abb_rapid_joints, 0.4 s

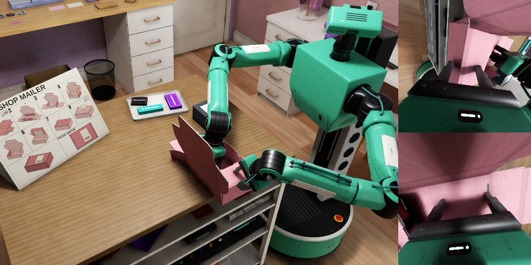R joints 99 1 -105 66 -84 75 -123, 690 84 876, 18 2 -98, 12 -99 0, 96. L joints 79 54 -70 94 107 -76 46, 634 236 934, 9 -55 -83, 11 -82 56, 57. Torso joints 516. Base. Camera 1169 931 1864, -35 -68 -64, -90 44 3
T_ROB_R: MoveAbsJ [99.3,1.0,-104.5,66.0,-84.3,75.1,-122.7], vmax, fine, tool0;
T_ROB_R: g_MoveTo 96.3;
T_ROB_L: MoveAbsJ [79.0,53.6,-69.7,94.1,106.9,-76.4,46.2], vmax, fine, tool0;
T_ROB_L: g_MoveTo 57.0;
Set_torso [516.1];
Set_base [0.0,0.0,0.0];

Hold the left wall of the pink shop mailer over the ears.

T_ROB_R: MoveAbsJ [98.0,0.8,-105.1,65.4,-84.7,74.3,-123.5], vmax, fine, tool0;
T_ROB_R: g_MoveTo 96.5;
T_ROB_L: MoveAbsJ [84.8,49.0,-76.6,96.6,91.8,-83.0,55.6], vmax, fine, tool0;
T_ROB_L: g_MoveTo 44.2;
Set_torso [514.5];
Set_base [0.0,-0.1,0.0];
